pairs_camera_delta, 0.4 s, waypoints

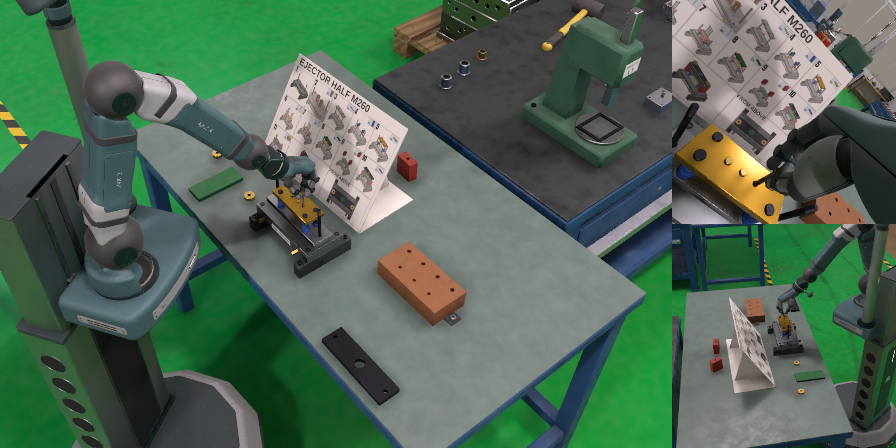R -82 -74 1774, 7 67 74, 81 -48 35, 2, tips 15 39 125, 24 56 126, 7 57 126. Base. Camera 1411, -1 -69 -72

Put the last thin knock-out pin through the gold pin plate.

position x=+0 y=+21 z=+23 grip=-2 thumb thumb_x=+0 thumb_y=+1 thumb_z=+0 index index_x=+0 index_y=-1 index_z=+0 middle middle_x=+0 middle_y=-2 middle_z=-1 | base forward=+0 left=+0 turn_left=+0.0
